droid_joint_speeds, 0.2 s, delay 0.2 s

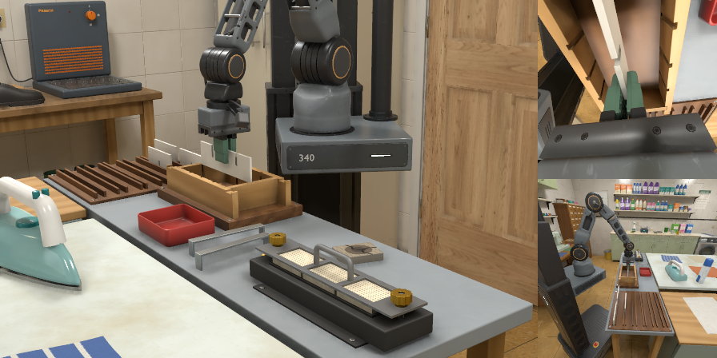R joints 41 18 129 -1 33 107, 320 -232 101, 0 -1 -100, 54 -84 1, 5. Torso joints 506. Base. Camera 1791 -193 460, -96 3 -27, 4 100 -2

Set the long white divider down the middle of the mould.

[0.00, 0.30, 0.01, -0.01, -0.31, 0.02, 1.00, 0.000, 0.000, 0.000, 0.00]
